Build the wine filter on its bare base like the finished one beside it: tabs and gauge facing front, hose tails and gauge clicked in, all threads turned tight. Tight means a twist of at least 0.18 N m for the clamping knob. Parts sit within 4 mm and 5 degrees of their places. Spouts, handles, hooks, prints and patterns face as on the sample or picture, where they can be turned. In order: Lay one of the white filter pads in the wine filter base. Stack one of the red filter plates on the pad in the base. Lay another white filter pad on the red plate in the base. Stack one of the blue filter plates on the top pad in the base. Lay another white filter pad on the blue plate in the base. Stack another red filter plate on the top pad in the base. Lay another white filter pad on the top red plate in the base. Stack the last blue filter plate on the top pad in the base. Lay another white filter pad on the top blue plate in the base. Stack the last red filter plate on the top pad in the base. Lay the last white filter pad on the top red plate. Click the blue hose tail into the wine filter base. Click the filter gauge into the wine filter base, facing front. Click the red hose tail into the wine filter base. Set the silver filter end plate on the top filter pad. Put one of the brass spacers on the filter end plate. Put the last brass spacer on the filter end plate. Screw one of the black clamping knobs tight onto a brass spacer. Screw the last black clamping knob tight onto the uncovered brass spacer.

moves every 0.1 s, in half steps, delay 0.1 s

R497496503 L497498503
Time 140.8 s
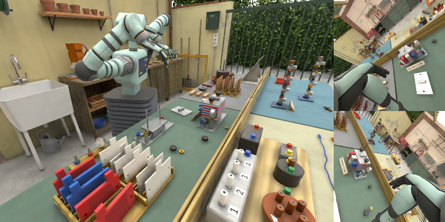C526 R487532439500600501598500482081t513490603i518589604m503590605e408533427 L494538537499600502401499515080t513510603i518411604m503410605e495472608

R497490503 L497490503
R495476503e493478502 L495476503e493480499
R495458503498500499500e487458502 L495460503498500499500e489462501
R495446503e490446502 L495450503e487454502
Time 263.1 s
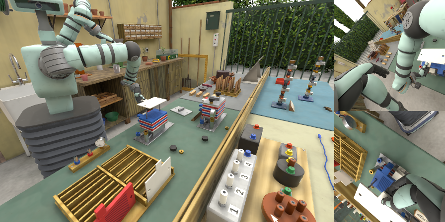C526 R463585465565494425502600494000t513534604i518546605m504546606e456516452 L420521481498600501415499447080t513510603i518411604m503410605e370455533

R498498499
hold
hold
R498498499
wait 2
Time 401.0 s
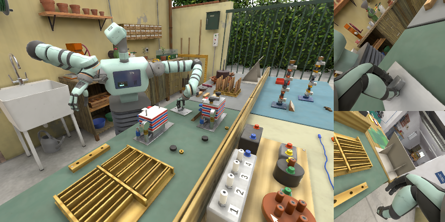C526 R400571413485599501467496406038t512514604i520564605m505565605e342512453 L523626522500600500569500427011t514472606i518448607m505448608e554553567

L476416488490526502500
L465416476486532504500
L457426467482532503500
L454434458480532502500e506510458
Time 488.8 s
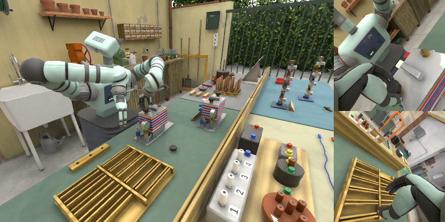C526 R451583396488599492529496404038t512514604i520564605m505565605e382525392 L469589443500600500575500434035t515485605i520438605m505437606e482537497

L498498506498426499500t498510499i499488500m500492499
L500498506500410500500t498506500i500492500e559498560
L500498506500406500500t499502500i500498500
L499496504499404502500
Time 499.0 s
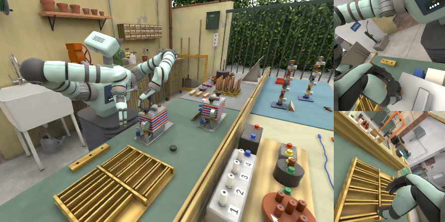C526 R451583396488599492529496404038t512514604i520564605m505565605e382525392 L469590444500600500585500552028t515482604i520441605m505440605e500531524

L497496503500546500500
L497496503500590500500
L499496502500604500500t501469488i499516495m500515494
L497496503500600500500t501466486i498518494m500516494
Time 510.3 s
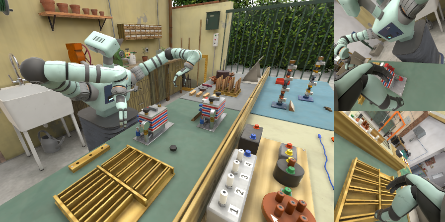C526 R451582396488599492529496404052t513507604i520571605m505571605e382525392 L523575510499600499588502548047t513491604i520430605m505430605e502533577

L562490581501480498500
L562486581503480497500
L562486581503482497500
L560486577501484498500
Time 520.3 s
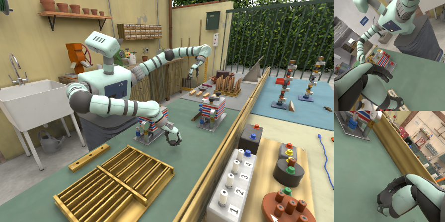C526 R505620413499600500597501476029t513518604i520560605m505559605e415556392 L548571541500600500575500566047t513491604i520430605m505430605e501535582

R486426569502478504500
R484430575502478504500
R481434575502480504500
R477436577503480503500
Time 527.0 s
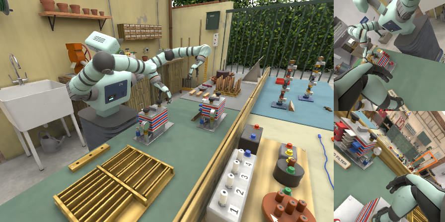C526 R496588465500600500576500435059t517499604i520571605m505570605e430524423 L548571541500600500575500566047t513491604i520430605m505430605e501535582

R471500457t493510500
R452500473t489507500
R446502499t489497500
R452502525t488490500e502500501
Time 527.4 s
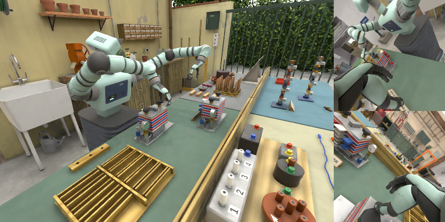C526 R491588458500600501576500435038t517520604i520571605m505570605e425523418 L548571540500600500575500566047t513491604i520430605m505430605e501535582

R477500543t493487500
R501500548t496488500
R523500535t501491500
R535498517t504495501
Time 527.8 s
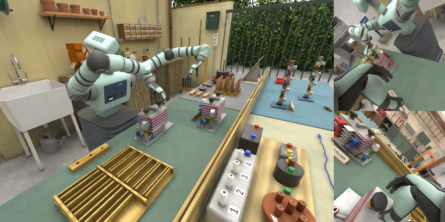C526 R487588465500600500577500436050t505509603i520571605m505570605e427523421 L547571541500600500575500566047t513491604i520430605m505430605e501535582

R536498494t506499501
R530498473t506503501
R515498458t503507501
R497500451t498509501
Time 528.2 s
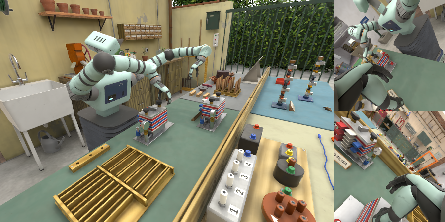C526 R496588465500600500576500435059t517499604i520571605m505570605e430525423 L548571541500600500575500566047t513491604i520430605m505430605e501535582

R472500458t493510500
R452500470t489507500
R446502496t486499500
R451502524t486490501
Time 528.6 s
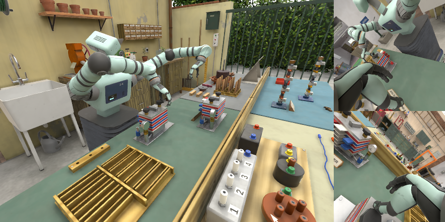C526 R491588458500600501576500435037t519521603i520571605m505570605e425523417 L548571540500600500575500566047t513491604i520430605m505430605e501534582

R474502543t490485501
R501500548t495486500
R523500535t500489500
R535500517t504493500
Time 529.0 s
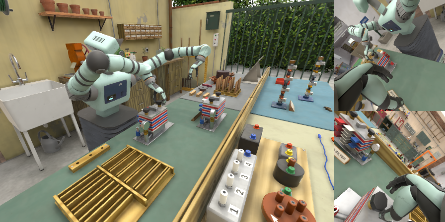C526 R488589466500600500577500436051t504507604i520571605m505570605e429523423 L547571541500600500575500566047t513491604i520430605m505430605e501535582

R536498494t506498500
R530498473t507503501
R515498458t503507500
R496500449t498509500
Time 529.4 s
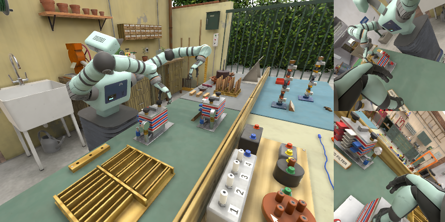C526 R496589465500600500576500435060t517498604i520571605m505570605e430525423 L548571541500600500575500566047t513491604i520430605m505430605e501535582

R472500458t492510500
R452500473t488507501
R444500498t486498501
R448502524t485490501e500500500
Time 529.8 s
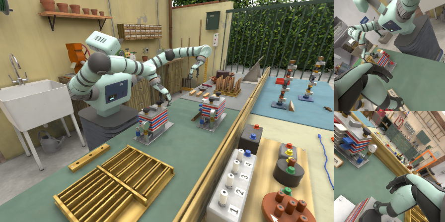C526 R491589458500600501576500435037t518521603i520571605m505570605e425523418 L548571540500600500575500566047t513491604i520430605m505430605e501534582

R467500548t491485501
R485500555t495487500
R494500535t501493500
R496498507t505499500
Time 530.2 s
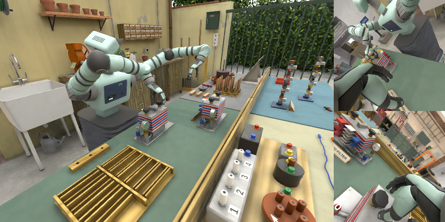C526 R485589467500600500576500436050t506508604i520571605m505570605e428523422 L547571541500600500575500566047t513491604i520430605m505430605e500535582

Rt506502500
hold
hold
hold
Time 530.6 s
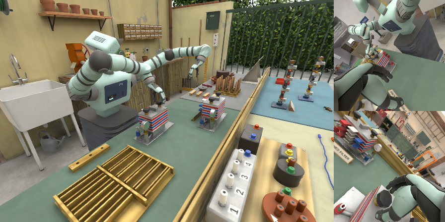C526 R485589467500600500576500436051t511508604i520571605m505570605e428522422 L548571540500600500575500566047t513491604i520430605m505430605e501535582

R527498502
R551498499
R550498487
R538498474t501504501
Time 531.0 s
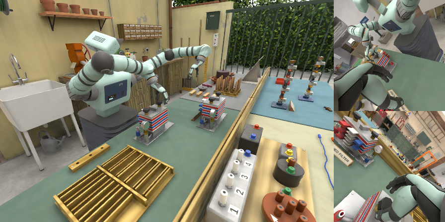C526 R492589468500600500577500436055t513503604i520571605m505570605e431525425 L548571541500600500575500566047t513491604i520430605m505430605e501535582

R516498459t498506501
R494498451t497506501
R471498460t493504500
R453500478t490500500
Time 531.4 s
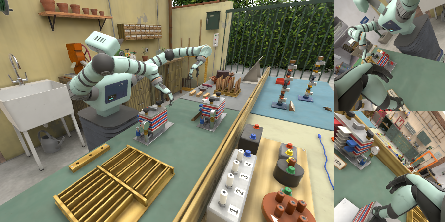C526 R497589461500600500576500435047t520511605i520571605m505570605e429525421 L548571541500600500575500566047t513491604i520430605m505430605e501535582

R449500504t491495499
R460498526t495492500
R479498540t499491500
R495498543t502492500
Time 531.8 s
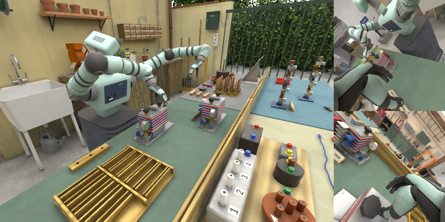C526 R487589461500600500577500436046t506512604i520571605m505570605e427523420 L547571540500600500575500566047t513491604i520430605m505430605e500535582

R493498533t505494500
R483498520t507497500
R484498507t505501500
hold
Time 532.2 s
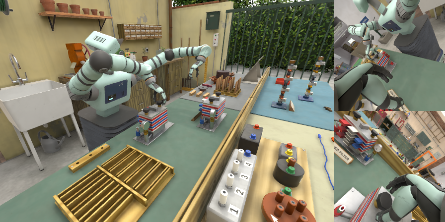C526 R486590468500600500577500436053t510505604i520571605m505570605e428522423 L548571541500600500575500566047t513491604i520430605m505430605e501535582

Rt501503500
hold
Rt500504500i500497500m500497500
Rt500506500i500495500m500495500
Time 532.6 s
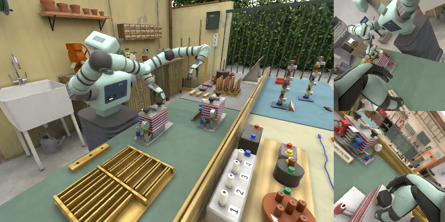C526 R485590468500600500577500436051t513507604i520571605m505570605e428522423 L548571541500600500575500566047t513491604i520430605m505430605e501535582

Rt500506500i500495500
Rt500505500i500495500m500495500
Rt500504500i500495500m501495500
Rt500504500i500495500m501495500
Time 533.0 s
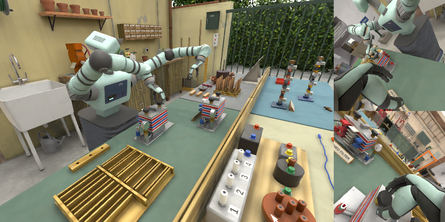C526 R485590468500600500577500436040t513513604i520566605m505565605e428522423 L548571541500600500575500566047t513491604i520430605m505430605e501535582

Rt500504500i500495500m500495500
Ri499500500m500499500
Rt500500501i499499500m500499500
Rt501513498i499493499m500493498
Rt502525493i499486497m499487495
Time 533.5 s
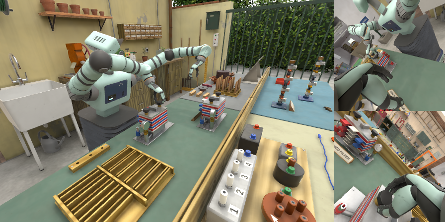C526 R485590468500600500577500436034t513516605i520563606m506562606e428522423 L548571541500600500575500566047t513491604i520430605m505430605e501535582

Rt503533487i498482495m499482493
hold
Rt503533487i498481495m500482494
R497492500500508500500
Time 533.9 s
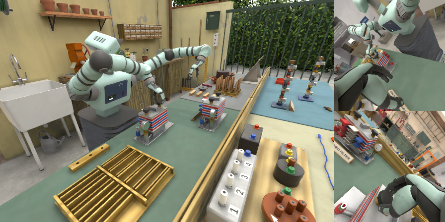C526 R485590468500600500577500436028t513520604i520560605m505559605e428522423 L548571541500600500575500566047t513491604i520430605m505430605e501535582

R497492500500546500500t503530488i498483495m500484494
R497494500500586500500t502523492i498487496m499488495
R497494500500604500500t503526491i497486496m499487495e536508572
R497494500500598500500t503530489i498485496m499486495
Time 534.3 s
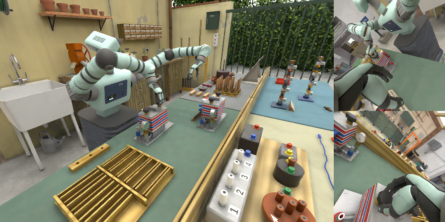C526 R485590468500600500541500409028t512518604i521559605m505558605e432521431 L548571541500600500575500566047t513491604i520430605m505430605e500535582

R497494500500560500500t504533487i498483495m500484494
R496494499501520498500t504534486i498483495m500484493
Rt505534486m500483493
R496494499500500500500t505531488i497484495m499485494
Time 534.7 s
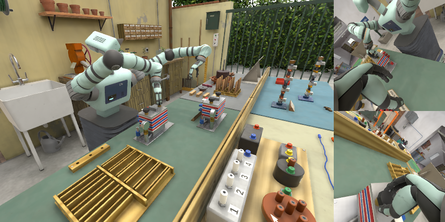C526 R485590468500600500505500400027t511519604i521559605m505558605e436523439 L548571541500600500575500566047t513491604i520430605m505430605e501535582

Rt505528490i497486496m499487495
R498494499500506500500t504524492i497488497m500488496
R497494497501544498500
R497494497501586498500t504525492
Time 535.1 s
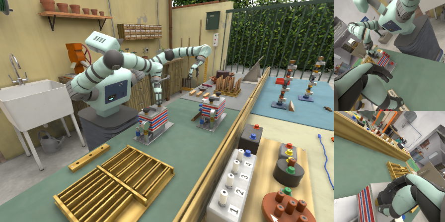C526 R485590468500600500491500400028t512518604i520559605m505558605e437524442 L548571541500600500575500566047t513491604i520430605m505430605e500535582

R498494499500604500500t504529490i498486496m500488495
R498494499500600500500t504532488i498485495m499486494
R497494497501562498500t505535486i498483495m499484494
R497494497501522498500m499484493
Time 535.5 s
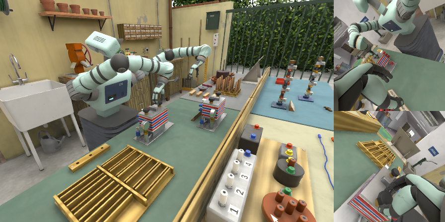C526 R486590468500600500432500427028t511518604i520559605m505558605e441529448 L548571541500600500575500566047t513491604i520430605m505430605e501535582

hold
hold
R497494497501544498500e514528493
R497494497501590498500
